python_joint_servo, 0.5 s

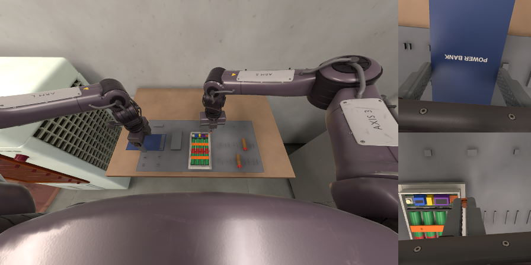R joints 93 19 -109 88 -72 3 -24, 487 -58 65, 0 0 -100, 7 -100 0, 6. L joints 95 56 -112 112 -73 -4 53, 423 251 68, 0 0 -100, 100 -2 0, 87. Torso joints 809. Base. Head 0 58. Camera 125 2 626, 53 0 -85, 0 -100 0
right.servo_j([1.622, 0.324, -1.905, 1.540, -1.256, 0.053, -0.421])
right.gripper.move(0.006)
left.servo_j([1.660, 0.983, -1.947, 1.950, -1.274, -0.066, 0.931])
left.gripper.move(0.087)
torso.move(0.809)
base.move(0.000, 0.000, 0.000)
head.move(-0.001, 1.012)

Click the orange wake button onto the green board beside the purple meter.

right.servo_j([1.601, 0.276, -1.916, 1.527, -1.232, 0.039, -0.307])
right.gripper.move(0.000)
left.servo_j([1.661, 0.983, -1.947, 1.950, -1.275, -0.065, 0.932])
left.gripper.move(0.084)
